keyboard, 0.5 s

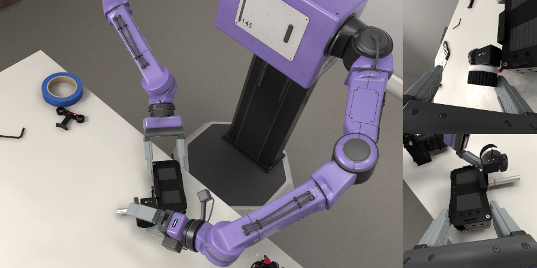R 58 1025 666, 16 53 -83, -98 0 -18, 70. L 13 1002 499, -82 40 42, 47 88 6, 94. Camera 1840, 12 79 60, 99 -14 0

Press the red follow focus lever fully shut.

R> x10 L> a8 f4 w4
